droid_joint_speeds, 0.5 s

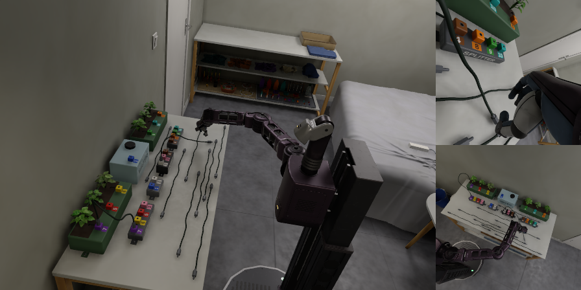R joints 83 69 -88 69 50 -74 52, 495 -573 92, -23 -19 -95, 64 -77 0, 14, tips 14 21 91, 14 58 91, 5 37 62, -8 34 55, -18 33 50. Torso joints 579. Base. Camera 351 944 1075, 3 -82 -57, -99 -12 12

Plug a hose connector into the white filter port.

[-0.16, 0.04, 0.00, -0.21, 0.05, 0.25, -0.04, 0.82, 0.000, 0.000, 0.000, 0.000, 0.000, 0.000, 0.000, 0.000, 0.000, 0.000, 0.000, 0.000, 0.000, 0.000, 0.000, 0.000, 0.000, 0.000, 0.000]
